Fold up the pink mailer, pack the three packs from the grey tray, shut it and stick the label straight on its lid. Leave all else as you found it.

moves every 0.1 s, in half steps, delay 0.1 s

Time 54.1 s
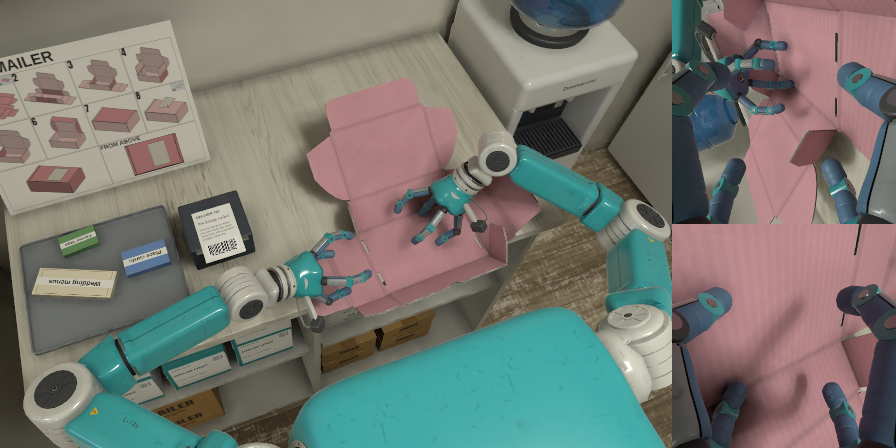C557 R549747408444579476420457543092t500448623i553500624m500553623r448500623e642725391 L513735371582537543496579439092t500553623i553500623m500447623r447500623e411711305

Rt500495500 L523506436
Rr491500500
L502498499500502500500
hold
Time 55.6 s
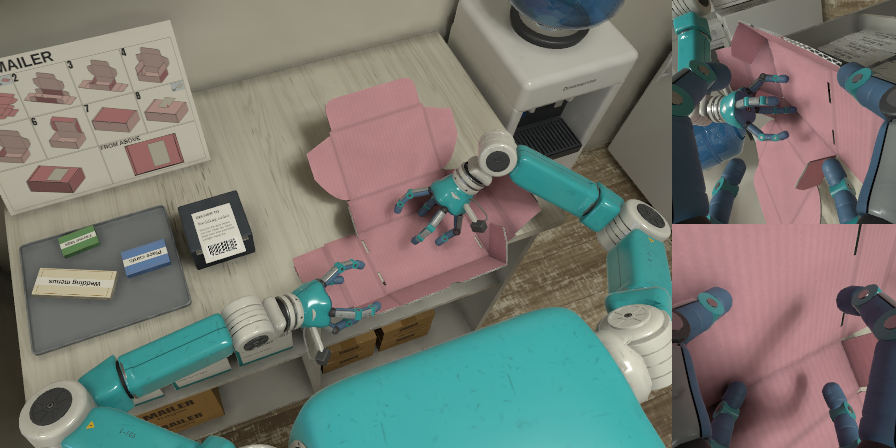C557 R549747408444579476421457543092t500448623i553500624m500553623r448500623e642725391 L516737363582538542495579439092t500553623i553500623m500447623r447500623e411715302

L518538504
L539518518
Rr487500499 L543492529
Rt500492500r487500499 L520478535
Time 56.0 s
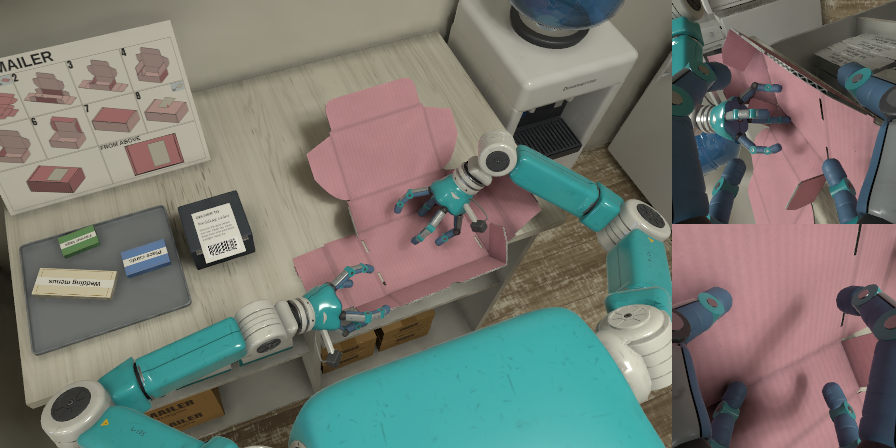C557 R549747408444579476420457543092t500448623i553500624m500553623r448500623e642725391 L523742366583538542495579439092t500553623i553500623m500447623r447500623e416724307

Rr487500498 L500472540
Rr486500498 L495472544
Rt500492499 L500476547
L507482547
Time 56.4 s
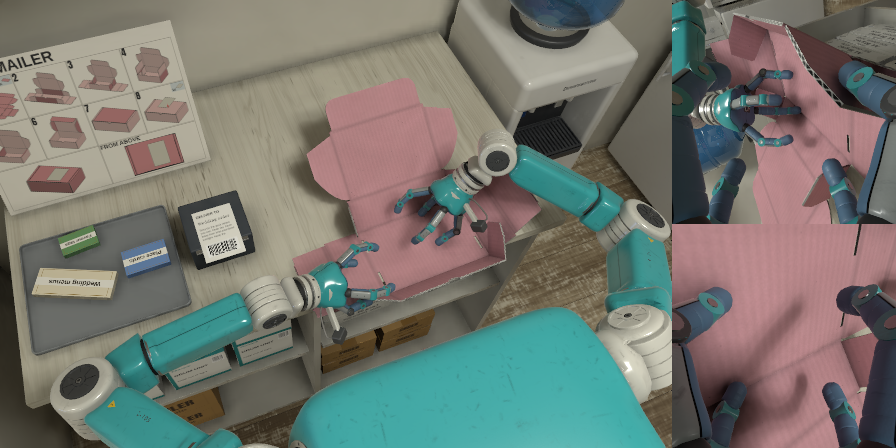C557 R549747408444579476420457542092t500448623i553500624m500553623r448500623e642725391 L523736375582538542495579439093t500554623i553500623m500447623r447500623e418718314

L517488545
Rr485500498 L526492541t500498501
Rt500491500 L535494532
L543496518
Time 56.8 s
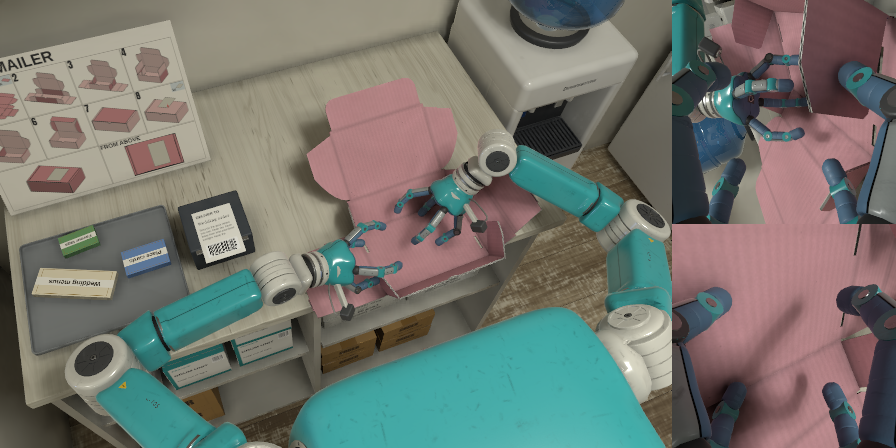C557 R549747408444579476420457542092t500448623i553500624m500553623r448500623e642725391 L528735383582538542495579439092t500553623i553500623m500447623r447500623e423717322

L547502506
Rr485500498 L546510498
L543516495
Rt500491499 L542520493
